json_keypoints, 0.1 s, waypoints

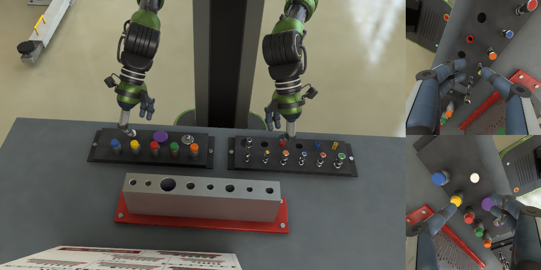R 436 -231 106, 0 0 -100, -91 41 0, 55, tips 0 -36 146, 12 35 147, -12 35 147. L 447 148 115, -5 -3 -100, 90 43 -6, 23, tips 0 20 145, 12 -19 147, -12 -19 147. Base. Camera 1093 -9 861, -64 -4 -77, -7 100 0
{"right": {"points": [436.0, -231.3, 225.6, 470.4, -246.3, 105.6, 402.3, -215.9, 105.5], "thumb": [0.0, -36.4, 145.6], "index": [11.5, 35.3, 146.8], "middle": [-11.5, 35.3, 146.8]}, "left": {"points": [453.5, 151.6, 234.3, 466.6, 156.8, 113.2, 428.1, 138.5, 115.8], "thumb": [0.0, 20.5, 145.4], "index": [11.5, -19.4, 147.0], "middle": [-11.5, -19.3, 146.6]}, "base": [0.0, 0.0, 0.000]}

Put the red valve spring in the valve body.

{"right": {"points": [436.2, -231.6, 225.2, 470.8, -246.9, 105.3, 402.3, -216.2, 105.1], "thumb": [0.0, -36.6, 145.6], "index": [11.5, 35.7, 146.8], "middle": [-11.5, 35.7, 146.8]}, "left": {"points": [425.9, 181.6, 180.4, 438.6, 188.4, 59.3, 400.7, 168.7, 61.8], "thumb": [0.0, 21.0, 145.4], "index": [11.5, -19.5, 146.5], "middle": [-11.5, -19.4, 146.1]}, "base": [0.6, -0.7, 0.001]}
